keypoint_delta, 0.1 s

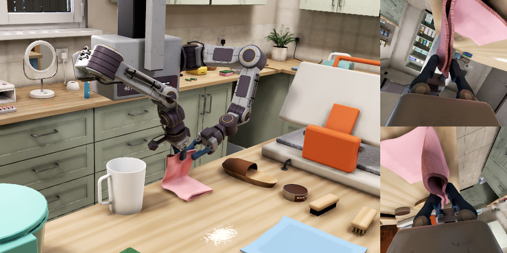R 0 557 1392, 18 89 41, -71 -18 68, 4. L 38 561 1421, -71 43 -56, 68 19 -71, 18. Base. Camera 671, 2 31 95, 100 -6 0

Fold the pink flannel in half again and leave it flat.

R500500500497499503503501497 L498500503493498506506502493 B500500500
